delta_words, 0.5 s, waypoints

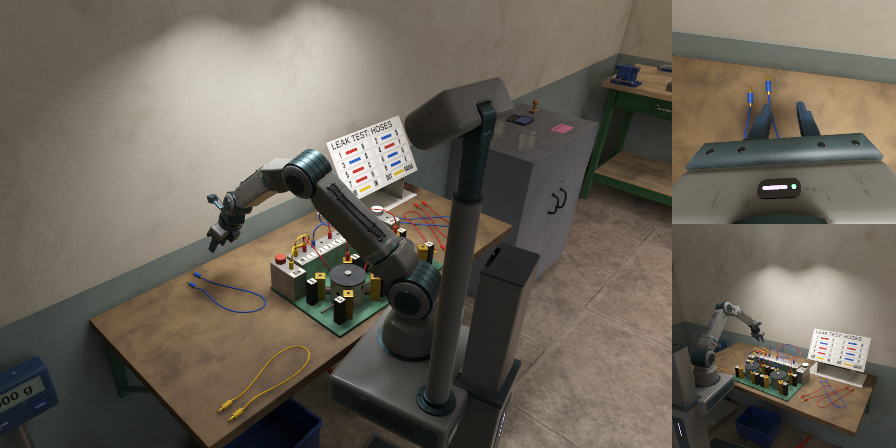R -369 960 1448, -42 86 30, 54 -3 84, 36. Base. Camera 1094, 1 52 86, 100 -1 0

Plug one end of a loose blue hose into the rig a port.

R left 62 down 72 near 2 tipaway 14 tipleft 23 B500500500
